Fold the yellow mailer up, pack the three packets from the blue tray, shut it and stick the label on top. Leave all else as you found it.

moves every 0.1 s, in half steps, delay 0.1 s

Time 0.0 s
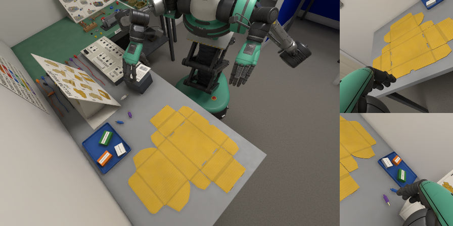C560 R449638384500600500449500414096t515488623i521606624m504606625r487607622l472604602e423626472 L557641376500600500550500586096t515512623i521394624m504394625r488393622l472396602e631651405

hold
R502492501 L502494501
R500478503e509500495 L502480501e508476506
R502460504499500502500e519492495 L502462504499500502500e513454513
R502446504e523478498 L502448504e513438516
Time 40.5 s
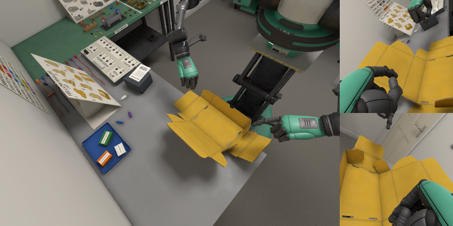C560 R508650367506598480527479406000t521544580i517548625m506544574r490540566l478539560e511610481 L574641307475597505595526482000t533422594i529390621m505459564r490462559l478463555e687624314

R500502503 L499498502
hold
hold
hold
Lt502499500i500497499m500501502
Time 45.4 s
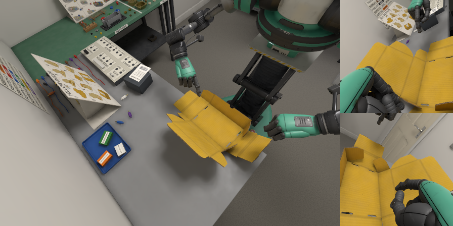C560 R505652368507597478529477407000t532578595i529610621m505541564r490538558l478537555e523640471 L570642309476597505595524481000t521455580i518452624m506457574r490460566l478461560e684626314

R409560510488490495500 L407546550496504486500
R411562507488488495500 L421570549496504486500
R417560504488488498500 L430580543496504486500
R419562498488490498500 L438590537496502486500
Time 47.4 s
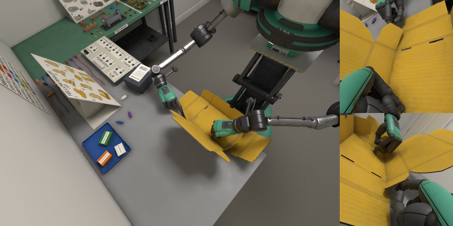C560 R487687363517592465541461418000t532578595i528610621m505541564r490538558l478537555e526647451 L537685326498600500597502475000t521456580i518456623m506457574r490460566l478461560e643645319

R562474507507522504500 Li498489503
R560478493507524504500i501500500
R558482480509526502500 Li498489503
R552488468510526500500 Li498488504
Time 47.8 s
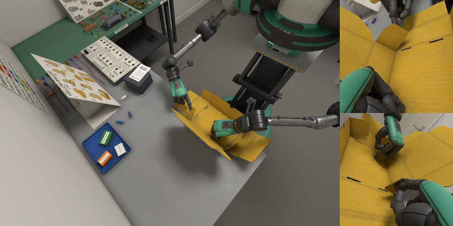C560 R501682364508595469525468408000t532578595i528609622m505541564r490538558l478537555e535651468 L537685326498600500597502475000t521456580i518456623m506457574r490460566l478461560e644645319

R545496462507528501500i501502499
R536502460507528501500i501502499 Li498490503
R529508459507528501500i501502499 Li498490503
R512506479
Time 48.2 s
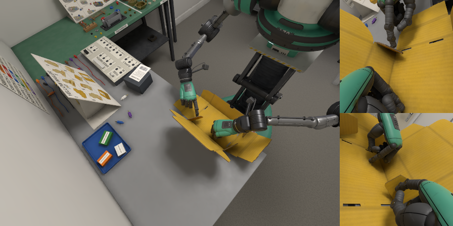C560 R509682356502597474506474404000t532578595i529609621m505541564r490538558l478537555e539654467 L537685326498600500597502475000t521456580i518455623m506457574r490460566l478461560e643645319

R492498516496496499500
R467496546491480498500
R451504553488474498500i500501500 Li498489503
R450506557488478498500i499500500
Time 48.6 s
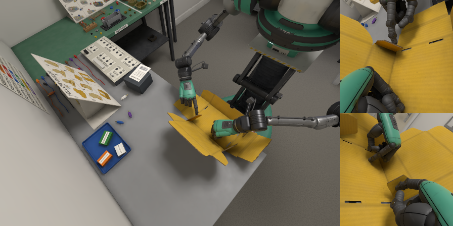C560 R504682363505595469514469406000t532578595i530611621m505541564r490538558l478537555e537651472 L537685326498600500597502475000t521456580i518455623m506457574r490460566l478461560e644645319

R467504571
R486500582496500499500 Li497487504
R498498587496502499500 Li497486504
R507496586497502497500
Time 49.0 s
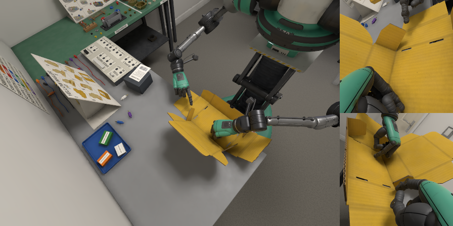C560 R500682380506593465517464408000t532578595i529610621m505541564r490538558l478537555e541647484 L537685326498600500597502475000t521456580i518454623m506457574r490460566l478461560e644645319

R515494585497502497500
R530500582497502497500 Li497486504
R550514581497500497500 Li498487504
R566530570497498497500 Li497486504
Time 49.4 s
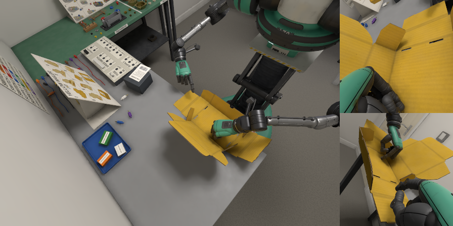C560 R507682397506592461516461409000t532578595i529610621m505541564r490538558l478537555e554644497 L537685326498600500597502475000t521456580i518454623m506457574r490460566l478461560e644645319

R576546555 Li498489504
R569544526498498499500
R550528490 Li498492503
R534512466 Li499493502
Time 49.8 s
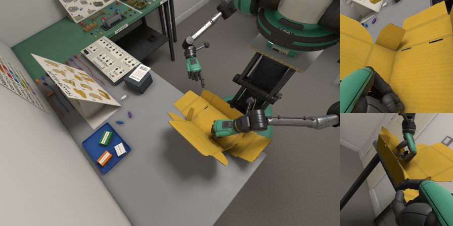C560 R521689404507591460517459410000t532578595i529610621m505541564r490538558l478537555e568643501 L537685326498600500597502475000t521456580i518454624m506457574r490460566l478461560e644645319

R529506459 Li499495502
R507498454501498498500 Li499494502
R469484446504494501500
R446476440509488502500
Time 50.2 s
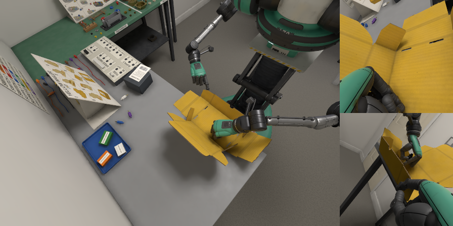C560 R522688394508592461519460410000t532578595i529610621m505541564r490538558l478537555e562646498 L537685326498600500597502475000t521456580i518455623m506457574r490460566l478461560e643645319

R450472441512484502500
R463474441513480503500 Li498490502
R477476440512476505500i500501500 Li498489503
R491480438512474505500
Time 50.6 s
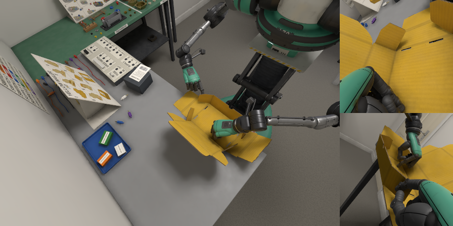C560 R514683383511595471533469411000t532578595i529609622m505541564r490538558l478537555e543647486 L537685326498600500597502475000t521456580i518456623m506457574r490460566l478461560e644645319

R504482441512474505500 Li498488503
R510486456509478505500 Li498488503
R506494477i500503499 Li498487503
hold
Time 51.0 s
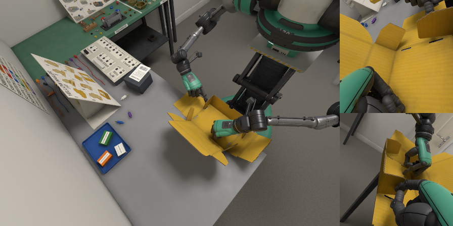C560 R515681374511597479547476415000t532578595i529608622m505541564r490538558l478537555e534647476 L537685326498600500597502475000t521456580i518456623m506457574r490460566l478461560e644645319

Ri500503499 Li498486503
Ri500503499 Li498488503
hold
hold
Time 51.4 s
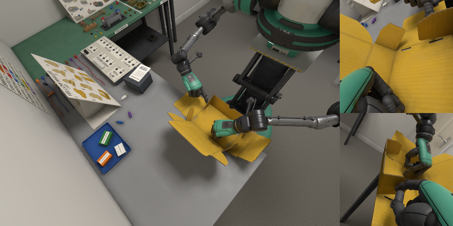C560 R516681374511597478547476415000t532578595i529610622m505541564r490538558l478537555e534647477 L537685326498600500597502475000t521456580i518455623m506457574r490460566l478461560e644645319

R497500495i500503499 Li498487503
R496502492
R497502495i500503498
Ri500503498 Li498486504
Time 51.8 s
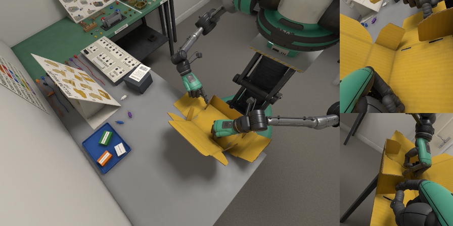C560 R515681374511597478547475415000t532578595i529611621m505541564r490538558l478537555e534647476 L537685326498600500597502475000t521456580i518455623m506457574r490460566l478461560e644645319

Ri500502499
Ri500501500 Li497486504
R505500488504494501500 Li497484504
R517500473507482504500i500499500 Li497485504
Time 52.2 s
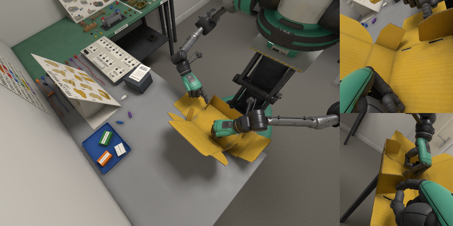C560 R516680373511597479548476416000t532578595i528612621m505541564r490538558l478537555e533647475 L537685326498600500597502475000t521456580i518455624m506457574r490460566l478461560e644645319

R527502465509476505500 Li497484504
R530506467511474506500
R514506486505488504500i501500500
R481500510497508497500 Li497484504
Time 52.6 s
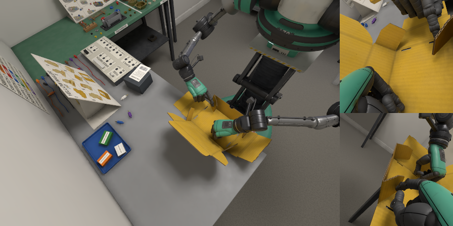C560 R521681368510599486561483423000t532578595i528610621m505541564r490538558l478537555e530647467 L537685326498600500597502475000t521456580i518454624m506457574r490460566l478461560e644645319

R459500534489524491500 Li497483504
R455506548485530490500
R458514556484532492500
R463514557481530495500 Li497482504
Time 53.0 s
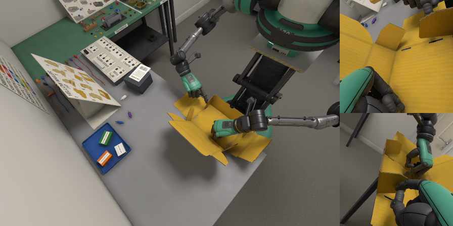C560 R513682377512596474543472415000t532578595i529610621m505541564r490538558l478537555e536646479 L537685326498600500597502475000t521456580i518454624m506457574r490460566l478461560e644645319

R471514559478528495500 Li497482504
R480514562478526495500 Li497481504
R488518565478526495500
R496522567477526496500
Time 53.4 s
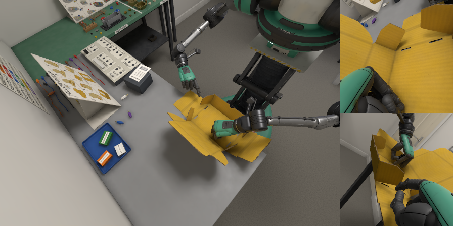C560 R509684390509590457525456414000t532578595i529610621m505541564r490538558l478537555e550647492 L538685326498600500597502475000t521456580i517454624m506457574r490460566l478461560e644645319

R502530567477526496500 Li497481504
R509536565478526495500 Li497480504
R512544557478526495500
R516554550477526496500
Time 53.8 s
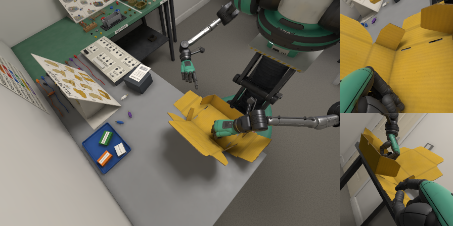C560 R510690403501581442507442419000t532578595i529610621m505541564r490538558l478537555e572649495 L538685326498600500597502475000t521456580i517453624m506457574r490460566l478461560e644645319

R514564533477526496500
R513574513478526495500 Li497480504
R503562487483520496500 Li496479504
R484534466491510498500
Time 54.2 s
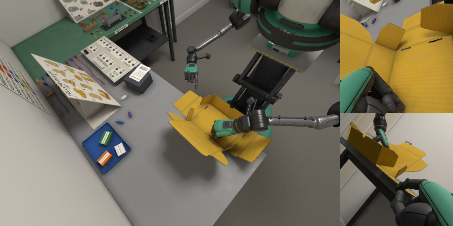C560 R513703407491571430492430429000t532578595i529610621m505541564r490538558l478537555e586654486 L538685326498600500597502475000t521456580i517453624m506457574r490460566l478461560e644645319

R470510455
R466504453
R466482459501492498500
R468440466501480498500 Li496478504
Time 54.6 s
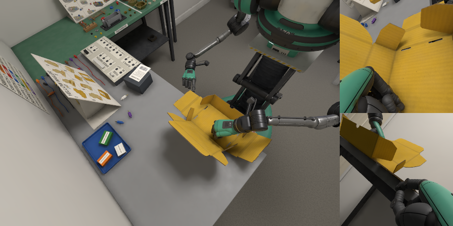C560 R507703398492570429492429430000t532578595i529610621m505541564r490538558l478537555e579658481 L538685326498600500597502475000t521456580i517453624m506457574r490460566l478461560e644645319

R474410468502470501500e424486526
R485402459502466501500
R496408445501466498500i499501500 Li496478504
R508420431501466498500
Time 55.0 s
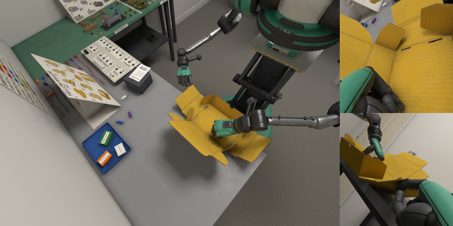C560 R505684390508571430509429430000t532578595i529609622m505541564r490538558l478537555e563655485 L538685326498600500597502475000t521456580i517453624m506457574r490460566l478461560e644644319

R514440423500468500500 Li496477504
R515460419498468499500
R515482419500466497500i500502499
R514496421501466498500
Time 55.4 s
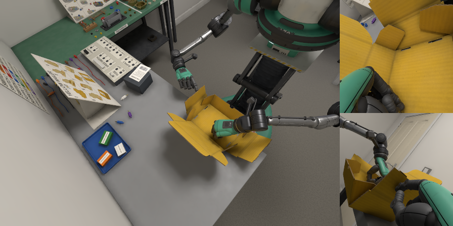C560 R509674374525571434525429434000t532578595i528609622m505541564r490538558l478537555e548655475 L538685326498600500597502475000t521456580i517453624m506457574r490460566l478461560e644644319

R490500455500474500500i501502499 Li496477504
R452492514
R422484560 L503512500i496476504
R412480575 L504480501
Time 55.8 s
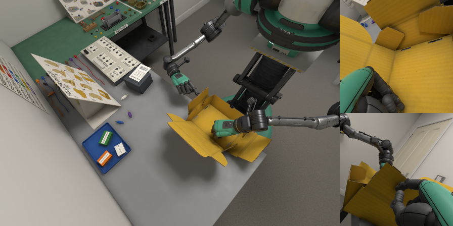C560 R502672374533570437533429438000t532578595i529610621m505541564r490538558l478537555e539653469 L538684325499600500597501475000t521456580i517451625m506457574r490460566l478461560e644644319

R427480557505506494500i500501500e466472519 L502446504
R459476528513514485500 L502420501i499495501
R485476508518522478500i500499500 L511426509500492500500i501507499
R493476502519524477500 L522450521499478504500i502511498
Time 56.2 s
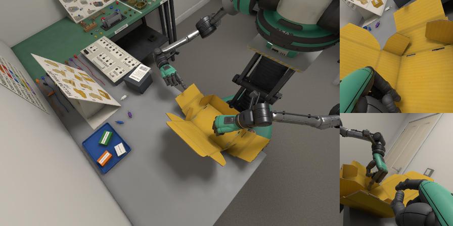C560 R492668382534572439520431430000t532578595i529611621m505541564r490538558l478537555e535649474 L539671326500600500597500477000t521456580i515435628m506457574r490460566l478461560e643642316

R490476500518524476500 L527470530499468507500i502511498
R487476500518524476500 L526476532499464507500i501507499
R486478499518526476500 L524476530499462507500i500504499
R487480497518526476500 L526476532498462509500i501506498
